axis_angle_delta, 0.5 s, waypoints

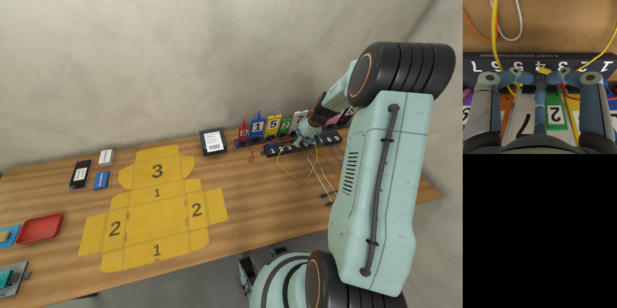R 492 -262 853, 17 0 -99, 50 86 9, 24, tips 0 -20 133, 18 10 133, -17 10 133. Base. Camera 43 192 1509, 56 -14 -82, -24 -97 0

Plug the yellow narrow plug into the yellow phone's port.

position: 0.2 0.5 0.5; rotation: 0.00 0.04 -1.00 33.0; gripper: 2.4; thumb: 0.0 0.1 0.0; index: 0.1 0.0 0.0; middle: 0.1 0.0 0.0
base: 0.0 0.0 0.0
